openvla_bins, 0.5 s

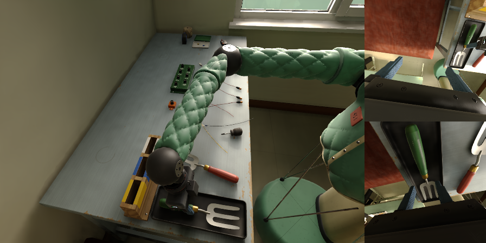R 29 246 580, 34 68 65, 21 -73 65, 50. L 7 304 254, 5 67 74, 28 -72 63, 110. Camera 686, -5 -67 -74

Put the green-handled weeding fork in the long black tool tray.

136 100 94 128 127 129 254 128 128 128 128 128 128 255
